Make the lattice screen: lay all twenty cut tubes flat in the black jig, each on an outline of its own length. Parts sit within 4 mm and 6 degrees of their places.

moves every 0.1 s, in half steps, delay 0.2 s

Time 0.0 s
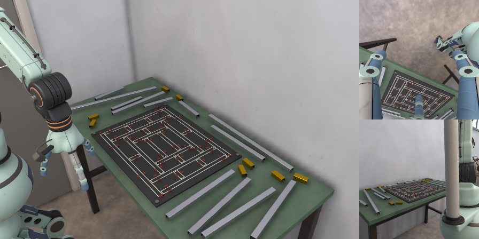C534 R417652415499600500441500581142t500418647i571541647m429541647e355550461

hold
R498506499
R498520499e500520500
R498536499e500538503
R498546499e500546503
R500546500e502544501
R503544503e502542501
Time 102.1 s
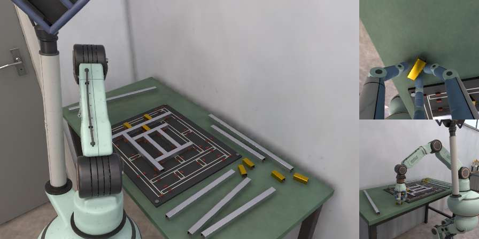C534 R388709555500600500600500491032t500466647i517510647m484510647e420601488

hold
Rt500503501m503498500
Rt500505501i497498500m503498500
Rt500505500
Rt500506500i498499500
Rt500507499
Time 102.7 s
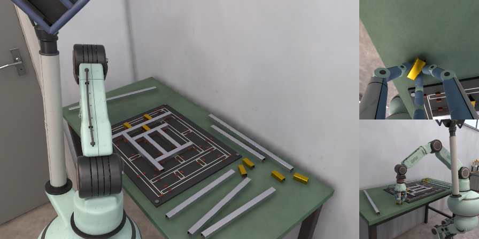C534 R388709555500600500600500491022t500472648i513507647m488508647e420600488

Rt500507498m501499499
Rt500509498i498498499m501498499
Rt500509497i498497498m501496498
Rt500510497i498495498m501494498
Rt500511496i498493498m501493498
R500498500m502493498
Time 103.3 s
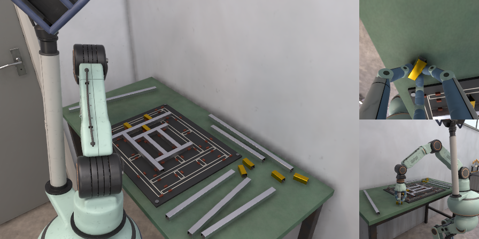C534 R388709555500600500600500491019t500477648i512509647m488509647e420600488

R500488500
R501474498
R508458491500504500500
R518448478500508500500
R538458456500516500500
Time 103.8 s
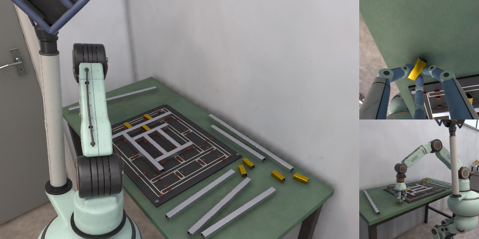C534 R389705555500600500600500491019t500477648i512508647m488508647e421597485

R558476434498524499500
R570490423498530499500
R571498421500532500500
R570500420500530500500
R571500419498530499500
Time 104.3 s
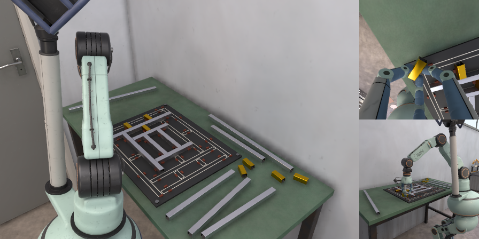C534 R403697539500600501595500470019t500477648i512508647m488508647e432583471

R574500418498532499500
R574500418498532499500
R571500419498532499500
R571502419498532499500
R571502421498530499500
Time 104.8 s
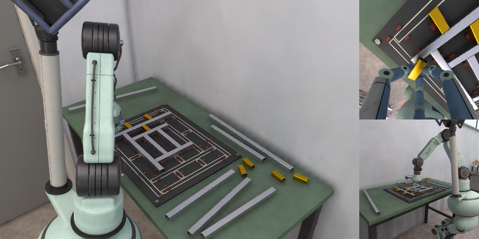C534 R422697517500600501582501443019t500477648i512508647m488508647e443573454

R569502424498528499500
R557506436498524499500
R544510448498520499500
R528512469498512499500
R515514484500506500500
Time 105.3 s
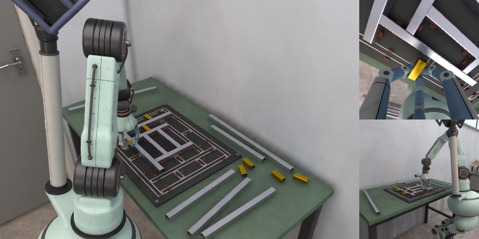C534 R440698496500600501564500424019t500477648i512508647m488508647e448568440

hold
hold
R500500500498500499500
hold
hold
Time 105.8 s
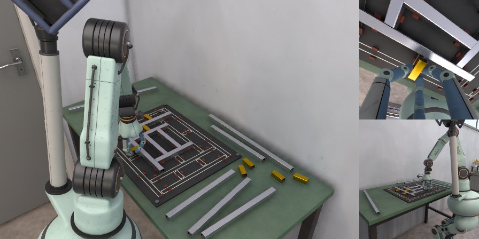C534 R443700493500600500561500421019t500477648i512508647m488508647e449568440

hold
hold
R500512500498498496500
R502522501496496492500
R502522504
R502516501498500496500
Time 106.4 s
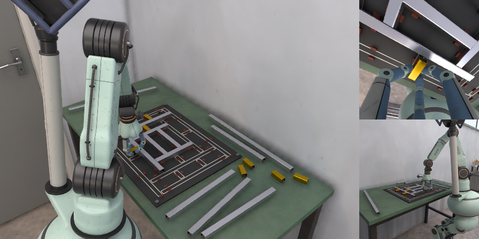C534 R443702493502600499562498421019t500477648i512508647m488508647e449569444

R502510501498500499500
hold
R499504502503500503500
R501504498507500503500
R503504497507500503500
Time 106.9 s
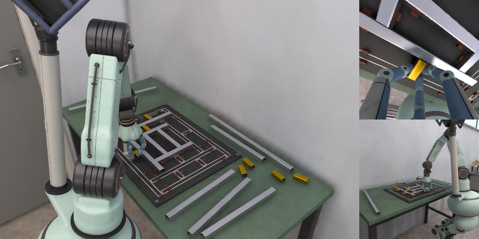C534 R444705494504600498562496422019t500477648i512508647m488508647e449570447

R503506497506500505500
hold
hold
hold
Rt500497499i503502500m497502500
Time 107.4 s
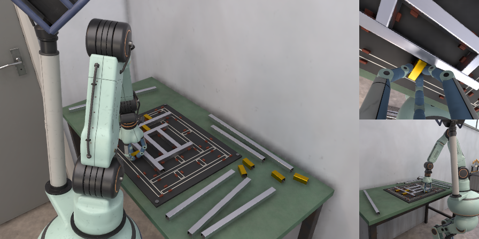C534 R444706493501600503562502422019t500477648i512508647m488508647e449570445

hold
Rt500497499
Rt500496499i503501500m497501500
Rt500495499
Rt500494500i501500500m499500500
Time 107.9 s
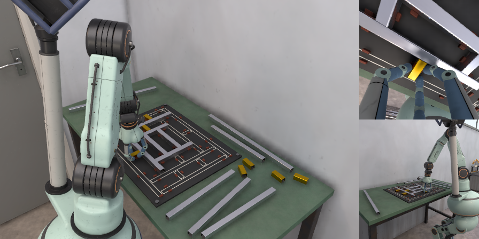C534 R444707493501600503562502422026t500473647i514510647m485510647e449570445

Rt500493500i502499500
Ri503499501
Ri503499501
Ri503499501
Ri503500501
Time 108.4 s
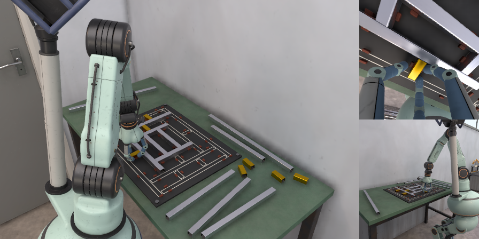C534 R444706493501600503562502422033t500464647i515510647m484510647e449570445

Ri503500501
hold
R500488500i503501501
R503476500
R521468496500494500500i500501500
R543468491500486500500t500501500i499500499
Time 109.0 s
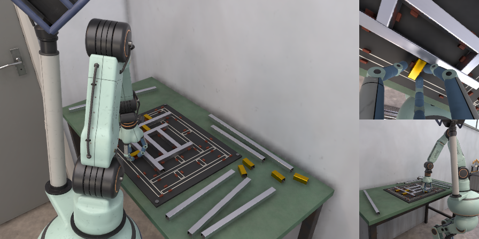C534 R444705493501600503562502422034t500464647i518510647m484510647e449569442

R572478484499480502500t500502500
R594492479497474500500
R604498479498470499500
R607500479500470497500
R608500477500470497500
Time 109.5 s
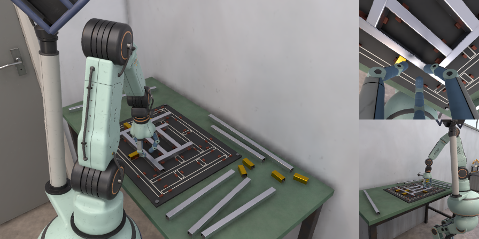C534 R462699489499600502575502434033t500466647i517510647m484510647e452567435

R608500477497468497500
R610500478497468497500
R607502479500470497500
R608502477500470497500
R610500476497468497500
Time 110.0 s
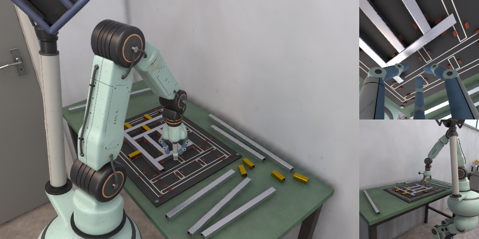C534 R491699483499600502591502458032t500466647i517510647m484510647e459570437

R608500477497468497500
R608502477500470497500
R608502477500470497500
R607500479498470499500
R604500479497470497500
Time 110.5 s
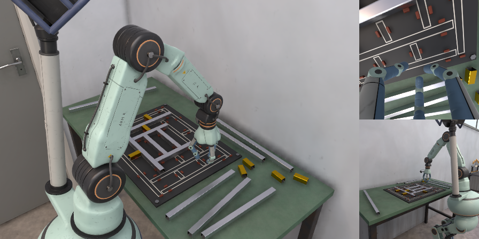C534 R521699477499600501599501486032t500466647i517510647m484510647e473576441

R599504480498470496500
R583508483500476497500
R568512486498482499500
R545514492498488499500
R521512496501492498500
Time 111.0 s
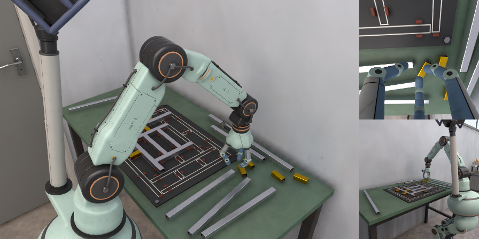C534 R548700471499600500599501512032t500466647i517510647m484510647e487585442

R510508498
hold
hold
hold
hold
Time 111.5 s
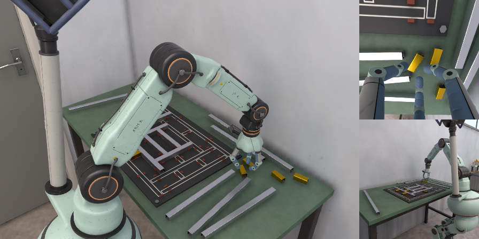C534 R553702471500600501598500517032t500466647i517510647m484510647e489586442

R497514500
R497528500
R499530502
R500524500
R500514500
hold
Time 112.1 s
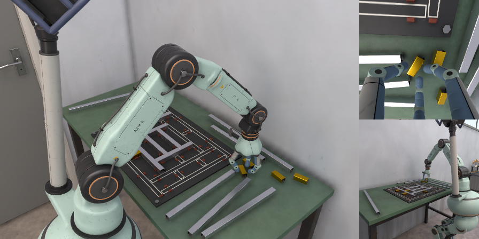C534 R552708471500600500598500517032t500466647i517510647m484510647e491589444

hold
Rt500504500i497498500m502498500
Rt500503501
Rt500503501m503498500
Rt500503501i497498500m503498500
Rt500504501
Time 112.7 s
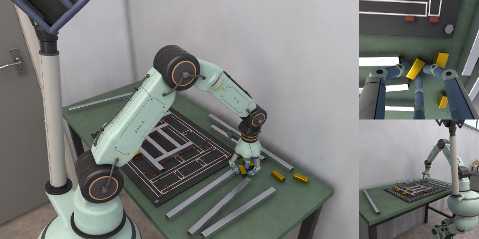C534 R552709471500600501598500517027t500469647i515509647m485509647e491589444

Rt500505500
Rt500506500
Rt500507499m501499500
Rt500507499i499499500
Rt500508498i498497499m502497499
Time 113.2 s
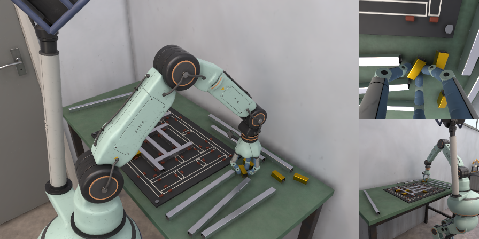C534 R552709471500600501598500517021t500474648i512508647m488508647e491589444

Rt500509497m502495498
Rt500511496i497494498m503494498
R500498500t500512495i497493497m503492497
R500490500i497492497
R500478500
R493460502
R482450506500496500500
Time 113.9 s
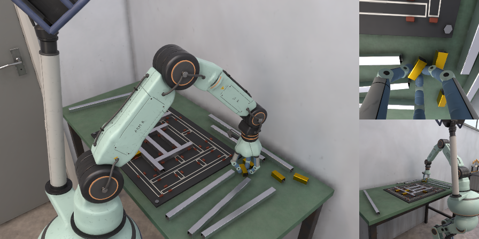C534 R552706471500600501598500517018t500477648i512508647m488508647e490588443

R453458516500490500500
R426472525499484502500
R411488531499480502500
R404496533500478500500
R401500533500478500500
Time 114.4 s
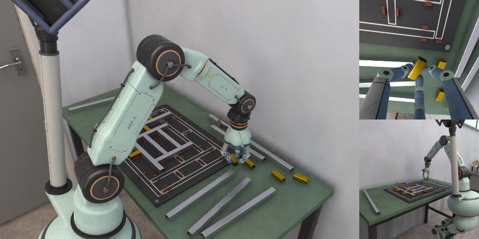C534 R537697476500600500596500528018t500477648i512508647m488508647e479579442

R404500533499478502500
R405500531499478502500
R405500531502478501500
R408502531502478501500
R411504531500480503500
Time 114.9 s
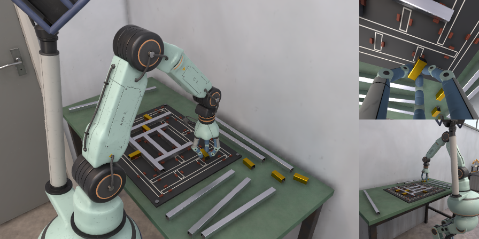C534 R511697485501600500588499548018t500477648i512508647m488508647e466573441

R427508526500484503500
R444512519502488501500
R464514512500492500500
R482512506499496502500
R493508502500498503500
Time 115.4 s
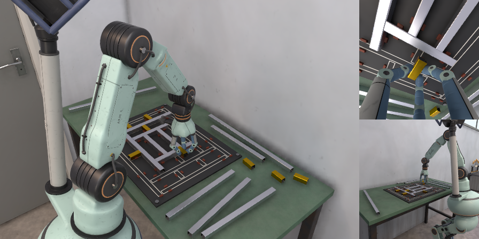C534 R493699491501600500580499560018t500477648i512508647m488508647e461571442

hold
hold
hold
hold
hold
hold
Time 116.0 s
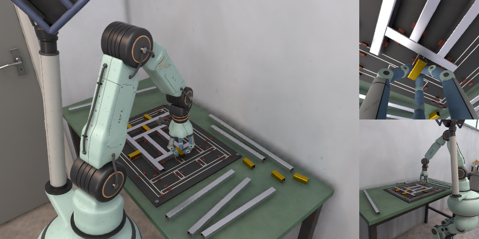C534 R492700491500600500580500561018t500477648i512508647m488508647e461572443

R500512500505500497500
R500524500508500493500
R497522500507500495500
R497514500
R497508500501500498500
R497504500
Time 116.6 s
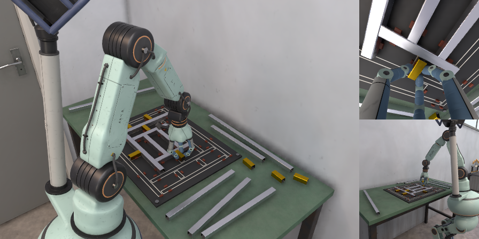C534 R491705491503600505580495560018t500477648i512508647m488508647e462572444

R498504499499500502500
R502506501495500506500
R503506503495500506500
R503506503496500505500
R502504501497500503500
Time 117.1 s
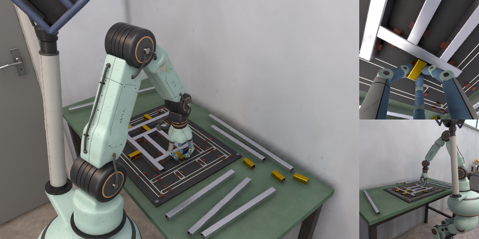C534 R491706492500600502580498560018t500477648i512508647m488508647e463574446

hold
Rt500509496
hold
R500500500t500496499i503502500m497502500
hold
Rt500497499
Rt500496499i503502500m497502500
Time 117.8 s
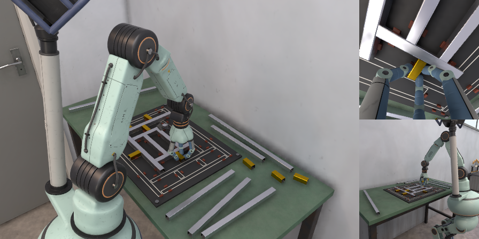C534 R492707492499600501580500560021t500474647i513508647m487508647e464574446

Rt500494500i502501500m498501500
Rt500493500
Rt500496500i501500500m499500500
Rt500498500m500499500
hold
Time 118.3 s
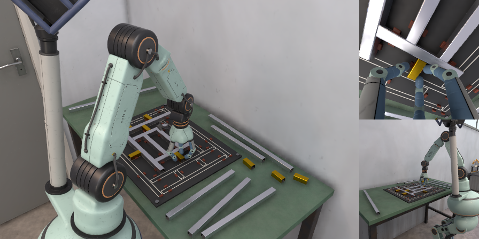C534 R491707492499600501580500560031t500466647i515510647m484510647e464574446

hold
R500490500t500505500i511505500m490505500
R502480501i512506500
R513470506i509504500
R530468511t500501500i504502500
R554476523
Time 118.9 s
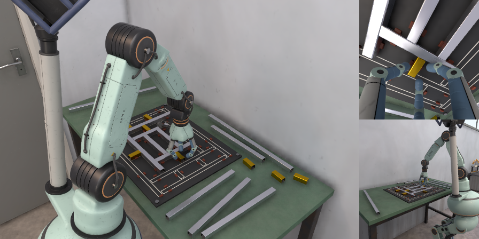C534 R493703492499600501580500561042t500470647i526515646m475514647e463573444

R576488533
R588496538500498500500
R592500539i499500500
R592500539500500497500
R592500539
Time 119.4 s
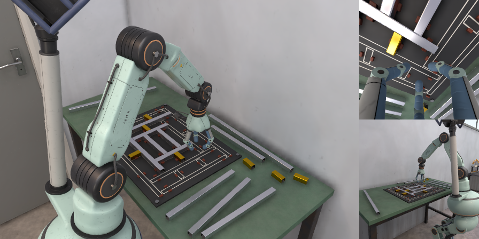C534 R513699501498600501579501561044t500470647i526515646m474515647e471579450

R592500539500498497500
R591500537
R586502536
R580504534
R567510528
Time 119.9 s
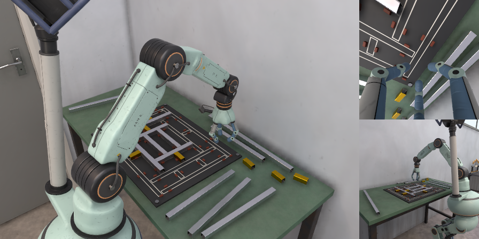C534 R538699511499600500579501562044t500470647i526515646m474515647e485592459

R549514522500500497500
R531514512
R518512507
R506508502
hold
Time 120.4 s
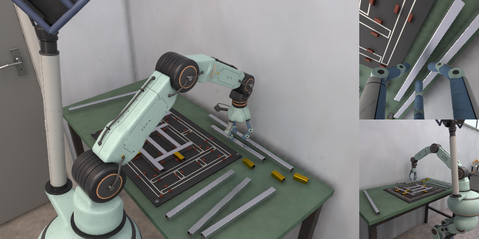C534 R550703516500600500579500562044t500470647i526515646m474515647e492602464

hold
hold
hold
R500516500
R499530502
R499532502
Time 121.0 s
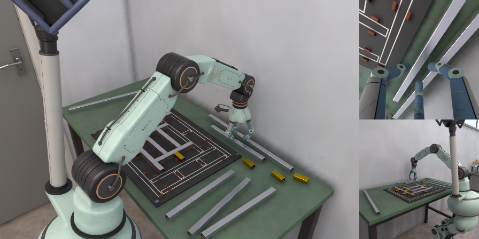C534 R551703516500600500579500562044t500470647i526515646m474515647e492603464

R500524500
R501514498
hold
hold
hold
